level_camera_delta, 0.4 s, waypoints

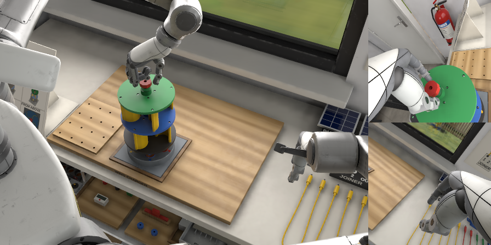R 254 817 647, -17 98 6, 33 0 95, 23, tips 14 24 134, 16 78 136, 7 46 80, -11 43 71. L -108 779 918, 0 100 1, 98 0 20, 23, tips 14 -23 134, 17 -78 135, 6 -47 80, -11 -43 71. Camera 1086, 0 72 70, 100 0 0

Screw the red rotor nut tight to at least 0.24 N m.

R500500500500500500499t500499500i500500500m500500500r500500500 L499501500500399499499t500500500i500500500m500500499r500500500
